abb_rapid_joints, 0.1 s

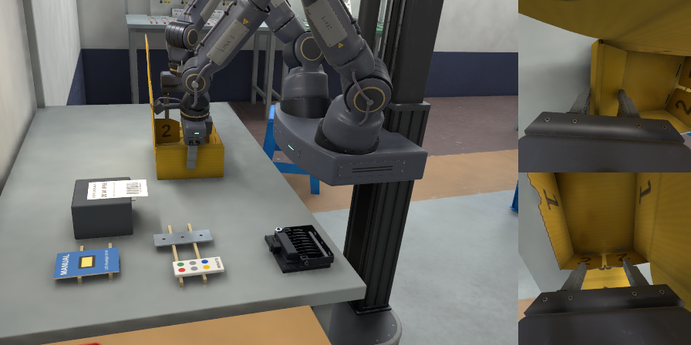R joints 0 37 16 106 -40 50 -45, 446 -133 92, 1 0 -100, 100 -4 1, 69. L joints -16 43 -7 106 -6 30 13, 454 80 51, 4 -22 -97, -5 -97 22, 50. Torso joints 510. Base. Camera 622 1189 523, -28 -87 -41, -96 28 6
T_ROB_R: MoveAbsJ [-0.4,37.0,15.6,105.9,-39.7,49.8,-45.2], vmax, fine, tool0;
T_ROB_R: g_MoveTo 69.3;
T_ROB_L: MoveAbsJ [-15.9,42.6,-7.1,106.4,-5.7,30.2,12.7], vmax, fine, tool0;
T_ROB_L: g_MoveTo 50.2;
Set_torso [509.6];
Set_base [0.0,0.0,0.0];

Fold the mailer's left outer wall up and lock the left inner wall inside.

T_ROB_R: MoveAbsJ [-0.1,37.7,15.6,105.5,-39.4,49.9,-45.6], vmax, fine, tool0;
T_ROB_R: g_MoveTo 69.8;
T_ROB_L: MoveAbsJ [-20.2,43.9,-10.5,106.6,-7.8,28.7,16.0], vmax, fine, tool0;
T_ROB_L: g_MoveTo 50.0;
Set_base [0.2,0.0,0.0];
